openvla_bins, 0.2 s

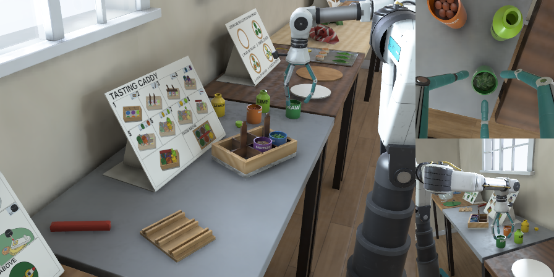R 325 -146 1719, 0 90 44, 62 -35 71, 72, tips 0 -43 200, 37 21 199, -37 21 200. Base. Camera 693, 0 -90 -44

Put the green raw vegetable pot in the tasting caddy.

128 133 131 128 128 128 81 128 135 128 121 124 128 134 124 128 128 128 128
